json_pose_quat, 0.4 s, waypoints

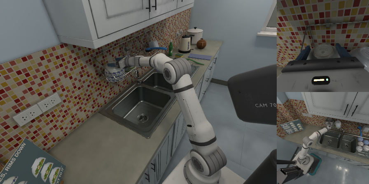R 852 -82 1212, 92 35 -15, 36 -93 0, 90. Base. Camera -4 398 1630, 63 -50 -59, -67 -74 -8
{"arm": {"position": [0.852, -0.082, 1.212], "rotation": [0.118, -0.746, -0.139, -0.641], "gripper": 0.090}, "base": [0.000, 0.000, 0.000]}

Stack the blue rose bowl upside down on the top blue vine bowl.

{"arm": {"position": [0.749, -0.126, 1.242], "rotation": [0.119, -0.745, -0.138, -0.641]}}
